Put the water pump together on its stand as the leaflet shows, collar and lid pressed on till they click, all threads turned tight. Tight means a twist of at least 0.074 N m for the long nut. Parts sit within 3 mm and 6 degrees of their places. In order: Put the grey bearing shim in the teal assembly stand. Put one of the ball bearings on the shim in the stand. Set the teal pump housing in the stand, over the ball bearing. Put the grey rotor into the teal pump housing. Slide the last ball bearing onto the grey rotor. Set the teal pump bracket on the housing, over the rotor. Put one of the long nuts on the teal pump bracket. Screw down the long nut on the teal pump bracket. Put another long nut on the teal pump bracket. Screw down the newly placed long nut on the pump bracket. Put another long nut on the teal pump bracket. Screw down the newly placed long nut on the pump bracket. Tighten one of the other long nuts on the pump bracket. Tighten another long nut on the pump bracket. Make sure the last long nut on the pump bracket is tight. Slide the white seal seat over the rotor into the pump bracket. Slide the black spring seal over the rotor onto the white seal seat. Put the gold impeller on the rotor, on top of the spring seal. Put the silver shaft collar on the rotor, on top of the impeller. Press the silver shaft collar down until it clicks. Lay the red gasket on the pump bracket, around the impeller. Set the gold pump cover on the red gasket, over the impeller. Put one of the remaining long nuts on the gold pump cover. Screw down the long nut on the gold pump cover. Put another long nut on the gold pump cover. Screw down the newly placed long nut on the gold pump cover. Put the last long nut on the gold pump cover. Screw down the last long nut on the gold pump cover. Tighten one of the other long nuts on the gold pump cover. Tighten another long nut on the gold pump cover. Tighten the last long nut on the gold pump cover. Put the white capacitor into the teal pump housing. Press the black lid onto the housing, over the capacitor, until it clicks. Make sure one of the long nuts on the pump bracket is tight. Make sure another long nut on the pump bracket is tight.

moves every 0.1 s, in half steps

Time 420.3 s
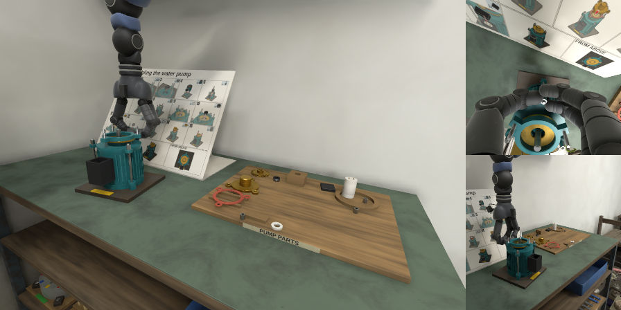C517 R428541418500600500597500478000t500489658i515502655m485514661e501396364

R501496496500532500500t500513491
R501498498t500511493m500488494
R499498498500500500500t500504498i500500499m500496498
Rt500499500i500502500m500501500
R499496498500496500500t500498500i500503500m500502500
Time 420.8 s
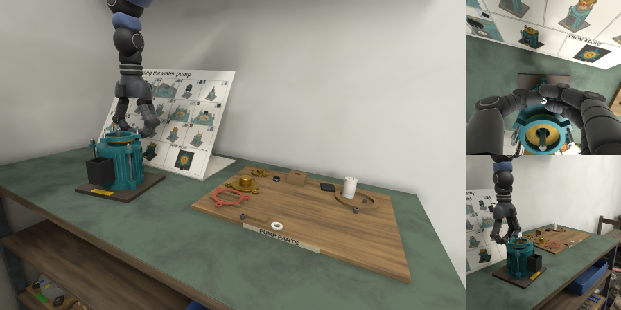C517 R428541418500600500595500469000t500487659i515503656m485515661e502397364

R498494499500492500500t500496500i500504500m500503500
R496496499500480500500i500504500m500503500
R494496498500468500500m500501500
R496496499501476498500i500506502m500499500
Ri500507503m500498499
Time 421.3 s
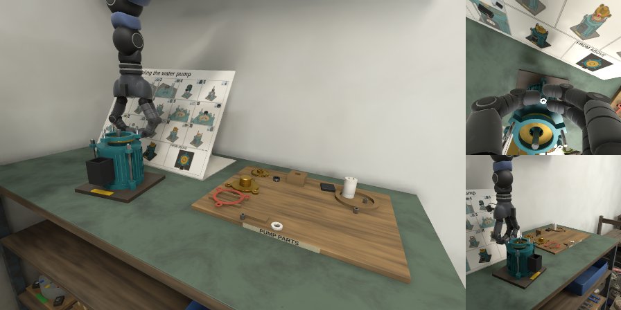C517 R428541418500600500599500487006t500484659i515509657m485516661e501395364

Ri500506503
Ri500504502
Rt500497500i500505502m500502500
Ri500504501
R499490496t500496500i500504501m500503500
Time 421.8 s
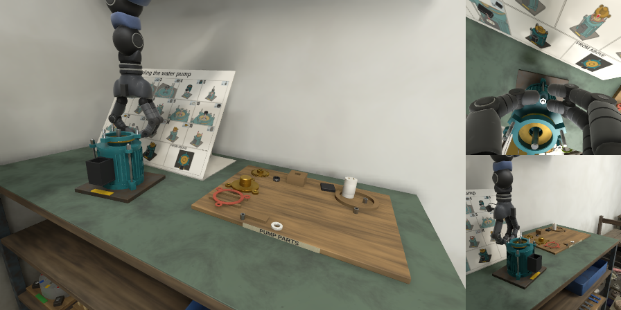C517 R428540418500600500599500487013t500482659i515517660m485517660e501395364

R507460490500506500500t500490500i500510500m500510500
R523428480500514500500
R553418461500528500500i500507500e566450455
R579428444500540500500e586460436
R595460432499550502500e595486426
